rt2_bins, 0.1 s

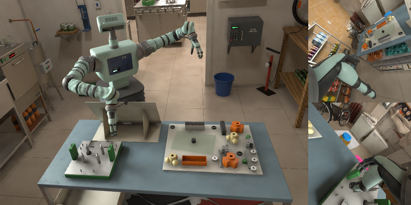R 636 -276 168, -1 0 -100, 86 -51 -1, 40, tips 12 13 105, 20 66 105, 5 65 105. L 360 472 329, 0 0 -100, -100 0 0, 81, tips 13 10 103, 18 -89 104, 3 -89 105. Base. Camera 1711 -548 1003, -76 37 -53, 48 87 -9

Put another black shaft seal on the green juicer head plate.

0 133 138 132 128 128 125 129 128 128 128 128 128 128 128 128 128 128 128 128 128 128 128 0 128 128 128 128 128 128 128 128 128 128 128 128
